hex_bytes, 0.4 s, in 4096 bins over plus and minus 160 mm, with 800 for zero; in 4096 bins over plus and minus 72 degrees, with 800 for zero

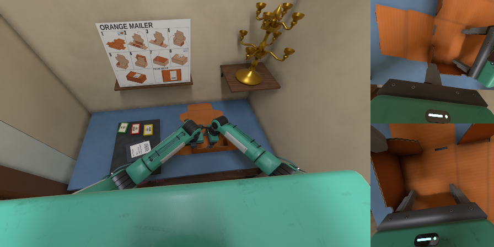R 140 827 423, -24 97 -3, -12 0 99, 90. L 49 760 357, 10 99 6, 99 -10 11, 0. Base. Head -5 56. Camera 1703, 0 83 56, 100 0 0

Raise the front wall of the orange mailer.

8037F87FB8008008002F98AE7FB8347FE7FB800FEF800800800800800
